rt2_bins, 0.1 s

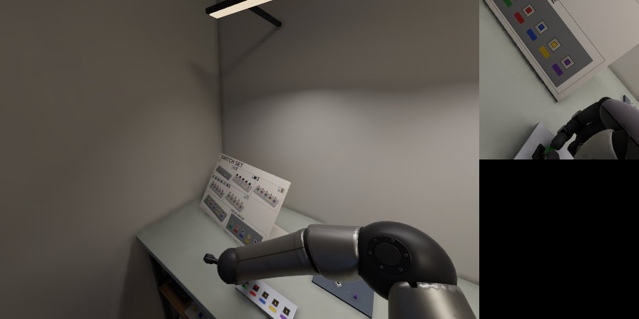R 510 6 27, 3 5 -100, 82 -57 0, 0, tips 14 28 91, 16 44 92, 6 37 61, -8 34 54. Base. Camera 144 6 562, 93 7 -36, 7 -100 0

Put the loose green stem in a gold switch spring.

0 129 128 127 128 128 126 254 128 128 128 128 128 128 128 128 128 128 128 128 128 128 128
